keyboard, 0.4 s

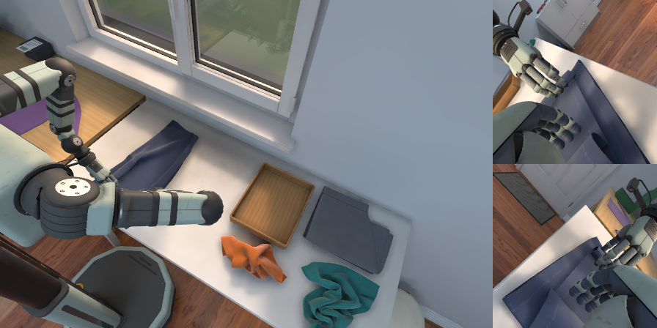R -370 999 503, -3 100 1, -81 -3 58, 59, tips 13 3 105, 18 75 106, 3 75 105, -11 75 103. L -500 1000 612, 4 100 -2, -85 4 53, 54, tips 12 -6 104, 18 -73 105, 3 -73 105, -11 -73 102. Base. Camera 1028, 5 80 60, 100 -7 0

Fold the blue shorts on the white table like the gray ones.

R> f9 x1 L> f9
